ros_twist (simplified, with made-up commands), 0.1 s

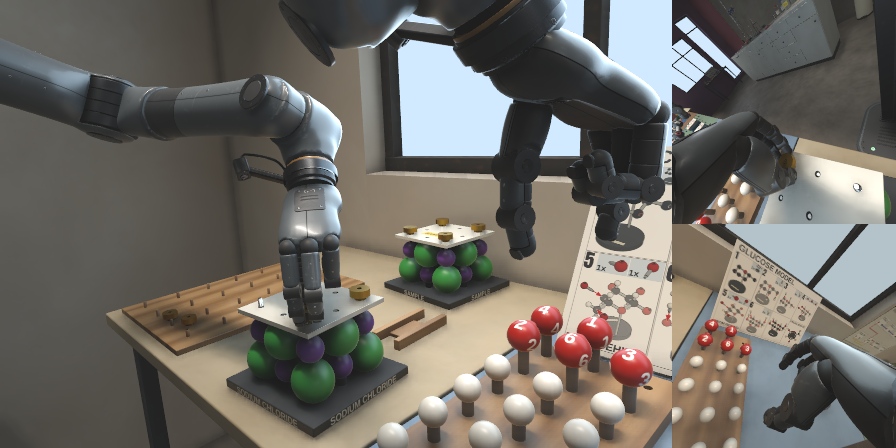R 501 -400 244, 0 0 -100, 92 -40 0, 40, tips 17 8 124, 27 84 125, 6 44 75, -13 40 67. L 442 -127 131, 1 0 -100, 57 82 0, 18, tips 17 -30 123, 25 -66 125, 6 -64 124, -13 -42 57. Base. Camera 174 -570 329, 57 80 -20, 80 -59 -8

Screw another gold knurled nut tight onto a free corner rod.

right_twist: {linear: {x: 0.000, y: 0.000, z: 0.000}, angular: {x: 0.00, y: 0.00, z: 0.00}}
right_gripper: {position: 0.039}
right_thumb: {thumb_x: 0.000, thumb_y: 0.000, thumb_z: 0.000}
right_index: {index_x: 0.000, index_y: 0.000, index_z: 0.000}
right_middle: {middle_x: 0.000, middle_y: 0.000, middle_z: 0.000}
right_ring: {ring_x: 0.000, ring_y: 0.000, ring_z: 0.000}
left_twist: {linear: {x: 0.003, y: -0.006, z: -0.003}, angular: {x: -0.01, y: 0.02, z: -2.08}}
left_gripper: {position: 0.003}
left_thumb: {thumb_x: 0.000, thumb_y: 0.000, thumb_z: 0.000}
left_index: {index_x: 0.000, index_y: 0.000, index_z: 0.000}
left_middle: {middle_x: 0.000, middle_y: 0.000, middle_z: 0.000}
left_ring: {ring_x: 0.000, ring_y: 0.000, ring_z: 0.000}
cmd_vel: {linear: {x: 0.000, y: 0.000}, angular: {z: 0.00}}
